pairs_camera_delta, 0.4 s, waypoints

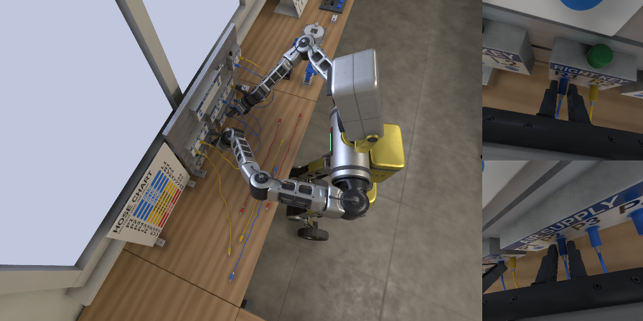R -58 -246 1295, -67 35 65, 38 -60 71, 17. L -132 -87 1228, -53 10 84, 39 -85 35, 17. Base. Camera 1155, -6 -41 -91

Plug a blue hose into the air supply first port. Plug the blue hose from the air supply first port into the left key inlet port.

R: position x=+3 y=-1 z=-2 rotation rx=+0.1 ry=+0.1 rz=+0.1 grip=+10 | L: position x=+3 y=+0 z=-4 grip=+10 | base forward=+0 left=+0 turn_left=+0.0
